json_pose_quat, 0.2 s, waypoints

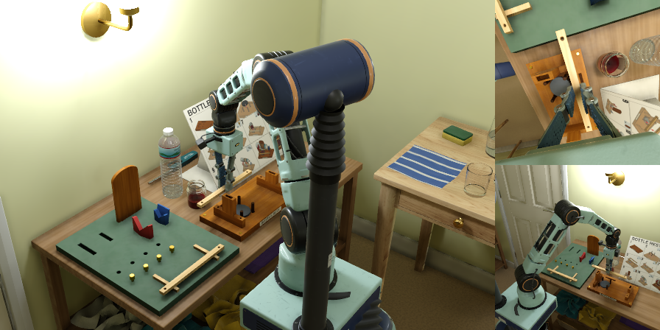R 481 -237 889, 0 1 -100, 100 0 0, 15. Base. Camera -569 975 1964, 53 -66 -53, -78 -62 0
{"arm": {"position": [0.481, -0.237, 0.889], "rotation": [0.003, -0.708, -0.706, -0.002], "gripper": 0.015}, "base": [0.000, 0.000, 0.000]}

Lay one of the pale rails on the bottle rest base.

{"arm": {"position": [0.474, -0.279, 0.885], "rotation": [0.001, -0.708, -0.706, -0.001], "gripper": 0.000}}
